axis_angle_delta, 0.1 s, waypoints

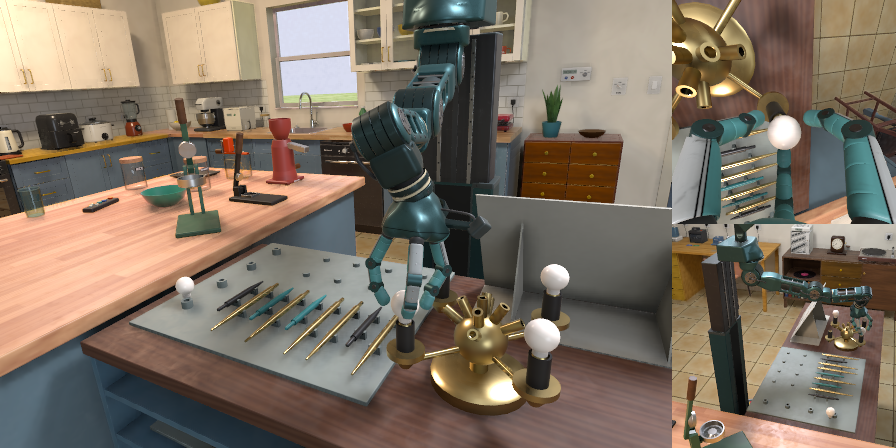R 673 133 173, 26 -2 -97, 79 -57 23, 53, tips 0 -35 152, 30 18 153, -30 17 153. Base. Camera 1201 335 481, -82 -48 -31, -49 87 -6

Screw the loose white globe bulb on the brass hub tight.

position: 0.0 0.0 0.0; rotation: -0.18 -0.05 -0.98 0.2; gripper: 2.4; thumb: 0.0 1.0 0.0; index: -0.9 -0.5 0.0; middle: 0.9 -0.5 0.0
base: -0.1 0.0 0.0
